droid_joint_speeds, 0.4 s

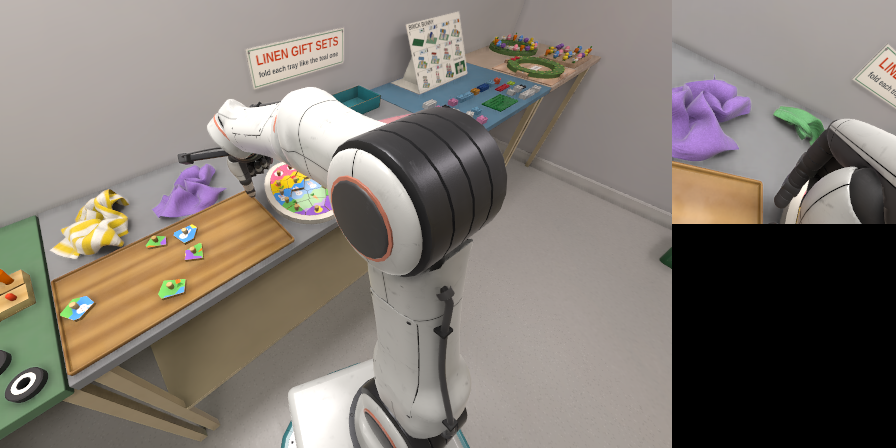R joints -18 9 104 -35 36 29, 674 169 76, 7 -1 -100, 100 -3 7, 7, tips 21 46 176, 22 87 178, 9 61 105, -14 58 94, -30 56 84. Torso joints 357. Base. Camera 17 132 583, 64 -21 -74, -31 -95 0

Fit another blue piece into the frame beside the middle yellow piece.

[-0.61, 0.20, -0.25, -0.93, 0.90, 1.25, 0.95, 0.000, 0.000, 0.000, 0.000, 0.000, 0.000, 0.000, 0.000, 0.000, 0.000, 0.000, 0.000, 0.000, 0.000, 0.000, 0.000, 0.000, 0.000, 0.000]
